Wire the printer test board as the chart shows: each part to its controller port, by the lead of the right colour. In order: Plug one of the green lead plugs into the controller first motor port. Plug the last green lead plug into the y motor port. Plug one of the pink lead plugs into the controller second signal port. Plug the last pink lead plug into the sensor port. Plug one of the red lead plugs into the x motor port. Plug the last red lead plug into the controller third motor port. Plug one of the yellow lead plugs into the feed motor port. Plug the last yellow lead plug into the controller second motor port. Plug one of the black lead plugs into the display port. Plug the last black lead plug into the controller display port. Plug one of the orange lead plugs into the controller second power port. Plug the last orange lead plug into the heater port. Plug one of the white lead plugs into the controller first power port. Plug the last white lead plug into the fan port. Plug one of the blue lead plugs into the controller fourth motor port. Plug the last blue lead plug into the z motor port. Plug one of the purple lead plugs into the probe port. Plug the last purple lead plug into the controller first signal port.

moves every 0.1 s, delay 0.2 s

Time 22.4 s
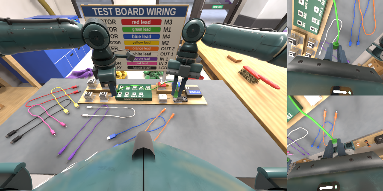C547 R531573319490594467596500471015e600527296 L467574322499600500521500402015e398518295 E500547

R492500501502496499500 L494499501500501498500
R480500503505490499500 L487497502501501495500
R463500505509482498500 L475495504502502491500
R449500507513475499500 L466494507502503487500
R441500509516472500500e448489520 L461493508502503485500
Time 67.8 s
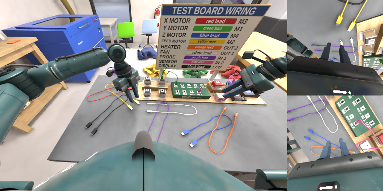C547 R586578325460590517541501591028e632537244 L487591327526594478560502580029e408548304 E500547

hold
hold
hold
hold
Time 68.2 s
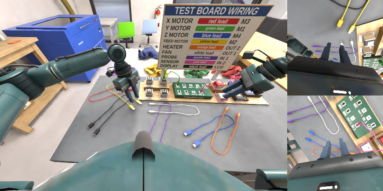C547 R586578325460590517541501591028e632537244 L487591327526594478560502580029e408548304 E500547

R500501500500500499500 L494504506500496498500
R500502500500500498500 L488509513500491496527
R499503499500500496500 L479515525498483493500
R499504499499500495500 L472519536497476491500
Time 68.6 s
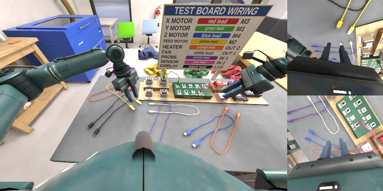C547 R586578325461591517541501591028e632537245 L484592330530593480555501584032e405550302 E500547

R499505499498500494500 L473516547497472490500
R499506498497500494500 L477510555497471490500
R500506498497500495500 L482503561498471489500
R500505498497500495500 L485500564499471489500e509503505
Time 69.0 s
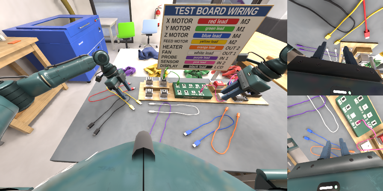C547 R586580324469594514541500591028e632537247 L473599350549587491518500598056e399555297 E500547

R499505498498500494500 L487501562501471490500e511503506
R499505499498500494500 L488503556502473490500e510505504
R500504499498500495500 L492506540503479492500
R500503499498500497500 L496508523503486495500
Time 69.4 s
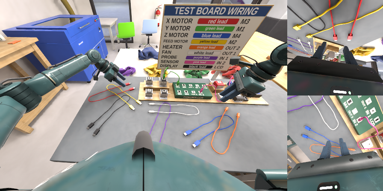C547 R585583323477597511541500591028e631536250 L467600376561578515476501597056e403557299 E500547

L500505510502493498500
hold
hold
L500500500500500500500
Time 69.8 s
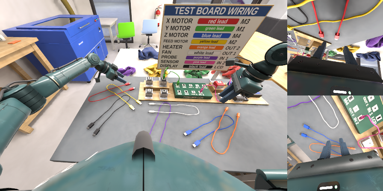C547 R585584323480597509541500591028e631536251 L466602382562574525463500593056e404559299 E500547

L500501500500500500473
L503506502500499500500
L506513504
R500501500 L508522505500497500500
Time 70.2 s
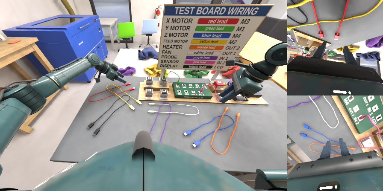C547 R585584323480597509541500591028e631536251 L466604383562574525462500593042e404560299 E500547

L509527506500496500500
L506523504500497500500
L503514502500498500471
L500507500
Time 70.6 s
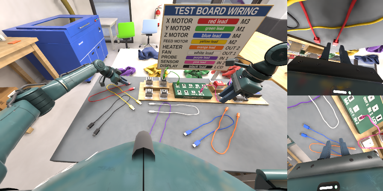C547 R585584323479597509541500591028e631536251 L469614385561574528458500591028e409564300 E500547

hold
hold
hold
hold
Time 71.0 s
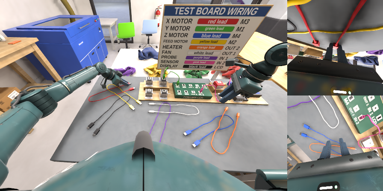C547 R585584323479597509541500591028e631536251 L470614385561574528458501591015e409565300 E500547

L498494501500500501500
R500499501500500499500 L496484500500501503500
L492467494498506508500
R500500500500500499500 L486454487495510514500e495463510
R501500500499500498500 L479446482493514521500e499453511
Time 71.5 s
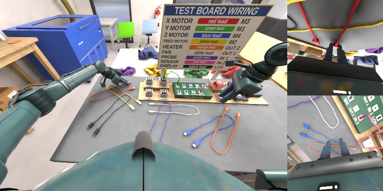C547 R585583323480598509541500591028e631536251 L468610384559577526459500591015e408560301 E500547

L473444477492517526500e503451509
R500500500499500499500 L470442475493519528500e506451508
R500501499499500499500 L469440476495519529500
R501500500500500498500 L468439477497518529500
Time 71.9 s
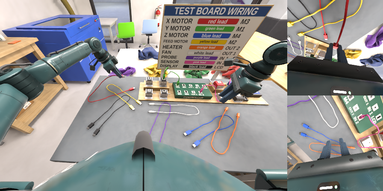C547 R586584323482598508541500591028e631536252 L459586376535593508481499598015e408540304 E500547

R501500500500500498500 L469439478499518529500
L471437480502519529500e504454493
R500500500499500499500 L474435483503519529500e505445487
R500500500499500498500 L479432489505519528500e511438482
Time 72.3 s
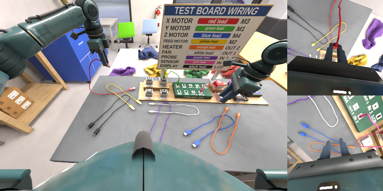C547 R586584323484599507541500591028e631536253 L445560366494600502509499600015e410521303 E500547

L485430495507518528500e518437477
R501500499499500499500 L489429499509518527500e520444474
R501500499499500499500 L492427501511518526500e514456474
R500500500500500498500 L492426502514518525500e507466474
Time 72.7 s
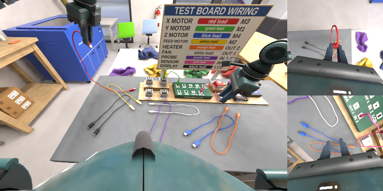C547 R586584323487599506542500591028e630536254 L436526362453585522541500591015e416495294 E500547

R500500500 L493427502515518524500e501472474
R500500500499500499500 L495425502517519523500e495476473
R501500500499500499500 L497427502517518521500e491481473
R500500500 L498442501515515516500e491487478
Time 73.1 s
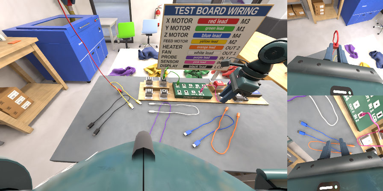C547 R586584323489599505542500591028e630536255 L433494362437556554565500576015e417482282 E500547

R500500500500500499500 L499459501511511511500e490495487
L499478501506506506500e493500495
L500493501
L501499500501500500500
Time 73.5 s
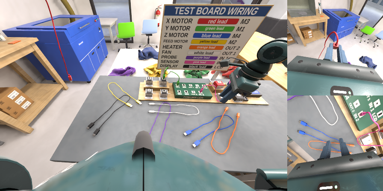C547 R586584323490599505542500591028e630535255 L433475363439534572577501564015e413479276 E500547

hold
L500501500
hold
hold
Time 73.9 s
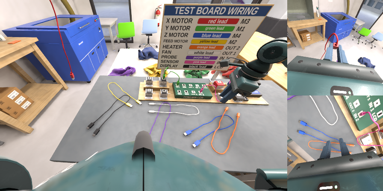C547 R586584323490599505541500591028e630535255 L433475362439533572577500564015e413479276 E500547

hold
L500501501
hold
hold
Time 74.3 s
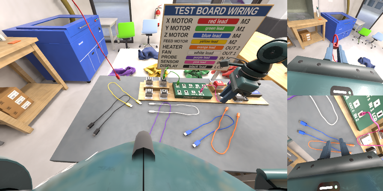C547 R586584323490599505541500591028e630535255 L433475363439534572577500564015e413479276 E500547

hold
hold
hold
hold
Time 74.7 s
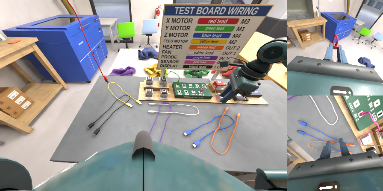C547 R586584323490599505541500591028e630535255 L433475363439534572577500564015e413479276 E500547

hold
L509502496499503499500
R500500500499500500500 L520504491498507499500
L537506484497512498500
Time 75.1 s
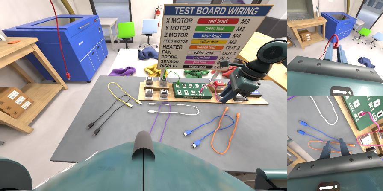C547 R586584323490599505541500591028e630535255 L433475363440534572577500564015e413479276 E500547

L552509479496516497500e503496496
L561511476495519497500e506495496
L564512474495521497500e508495498
R500500500500500499500 L565512473494521497500e510496501
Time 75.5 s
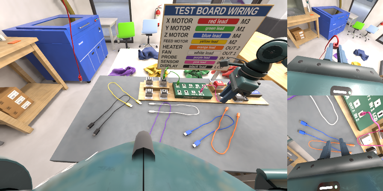C547 R586584323490599504541501591028e630535256 L452478355457539581588500547015e414477274 E500547

L565512473494521498500e514497503
L565513473494521499500e516497505
L564512473494521499500e518498506
L564512472494521500500e521498507
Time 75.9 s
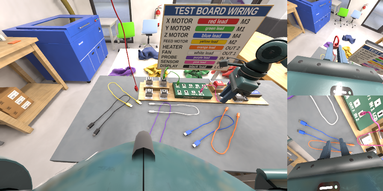C547 R586584323491600504542500591028e630535256 L480484343485547587599500517015e420475275 E500547

L564512471494521500500e524499508
L564512471494521500500e527500508
R500500500500500499500 L564512471494521501500e529502508
L563511471494521501500e532503508
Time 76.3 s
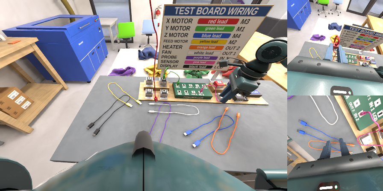C547 R586584323491600504541500591028e630535256 L508489331512555583599500486015e431475278 E500547

L563511470494521502500e534504508
L562512470495521502500e537506508
R501500500499500500500 L558514470495521502500e535509508
L537521475496521503500e516513512
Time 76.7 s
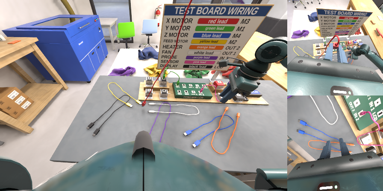C547 R586584323492600504542500591028e630535256 L536494318535563570589500455015e446477282 E500547

R500500500 L513529480496521503500e494516519
L484536487496521503500e468521526
R499500500500500499500 L462540492495521504500e450527529
L447533493496521505500e440532524
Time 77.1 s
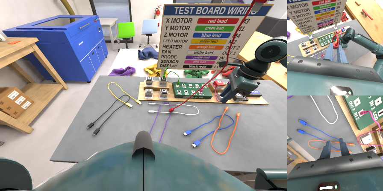C547 R586584323492600503541501591028e629535257 L549504307551568552571500429015e445484289 E500547

L440521493497521506500e438533515
L436512493497520506500e439534507
L434508493497520506500e441534500
L433507493498520507500
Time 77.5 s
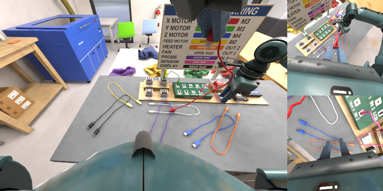C547 R586584323493600503541500591028e630535257 L526517304560574530545500411015e418498297 E500547

R500500500500500499500 L432507493498520507500
L433509493499521507500
L435514494499521508500
L443527494500521508500e466530481
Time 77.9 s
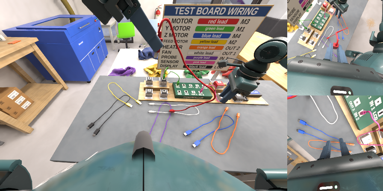C547 R586584323493600503542500591028e629535257 L497520301559580509515500401015e396514293 E500547

R501500500 L451539494500521507500e469532480
R501500500499500499500 L456549494500521507500e472533479
L459555495501521507500
L461557496502521507500
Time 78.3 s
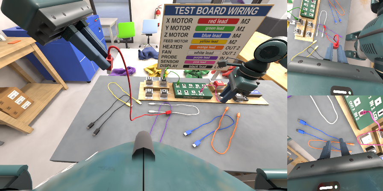C547 R586584323493600503542500591028e629535257 L473533298552585491483500401015e382528284 E500547

L462557495503521507500
L461557495503521506500
L461556496503521506500
L461556497504521506500e486512472
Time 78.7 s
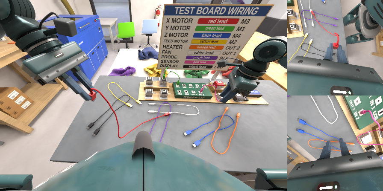C547 R587584323494600502542500591028e629535257 L456558296539590479453500412015e373540273 E500547

L463554497504520505500e488508473
R500500500500500499500 L470543497504517504500e491506478
L479531498503512503500
L489516500502507501500
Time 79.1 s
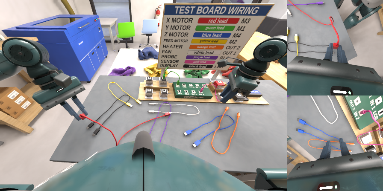C547 R587583323495600502542500591028e629535258 L439584294524593474427500431015e368544262 E500547

L496505500
hold
hold
hold
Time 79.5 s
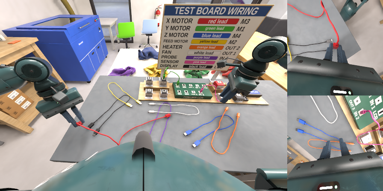C547 R586584323495600502542500591028e629535258 L436588294522594474423500436015e368545259 E500547

hold
L501499500
hold
hold
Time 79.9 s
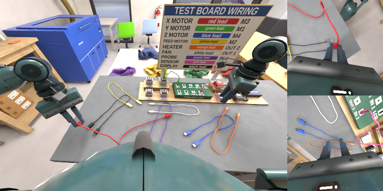C547 R586584323495600502542500591028e629535258 L436588294522594474423500436015e368545259 E500547

hold
R491502498498496497500
R480505496497492492528
R464510494495487486500
R451513493494482480500e469491558
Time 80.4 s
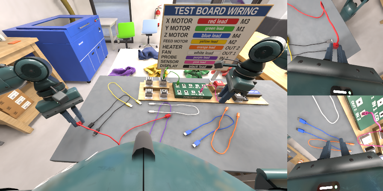C547 R582585322501600500536500593031e627535262 L436588294522594474423500436015e368545260 E500547

R442515492495478476500
R439515493497477474500
R439514494499477475500
R440513496501478476500e415500556
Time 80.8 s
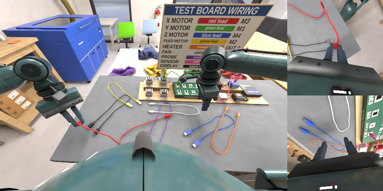C547 R558591319535593498506500600056e608532291 L436588294522594474423500436015e368545260 E500547

R443514496502478477500e405494543
R447515497504479478500e406495528 L500500500
R460514499505483482500e424499514
R477513499504488488500e450500505
